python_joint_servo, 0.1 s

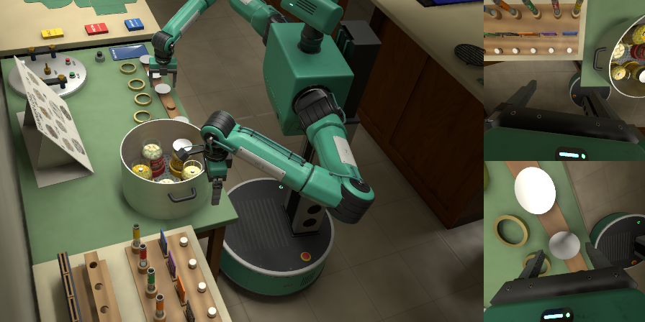R joints 94 70 -115 113 -97 70 -42, 494 -391 53, 0 0 -100, -100 7 0, 84. L joints 142 76 -123 113 107 -103 35, 455 444 344, 0 0 -100, -1 -100 0, 110. Torso joints 586. Base. Camera 698 1337 1392, -24 -66 -71, -97 22 12
right.servo_j([1.645, 1.215, -2.004, 1.967, -1.696, 1.221, -0.735])
right.gripper.move(0.084)
left.servo_j([2.487, 1.334, -2.144, 1.974, 1.875, -1.790, 0.604])
left.gripper.move(0.110)
torso.move(0.586)
base.move(0.000, 0.000, 0.000)

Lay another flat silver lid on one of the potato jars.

right.servo_j([1.623, 1.207, -2.008, 1.957, -1.709, 1.200, -0.732])
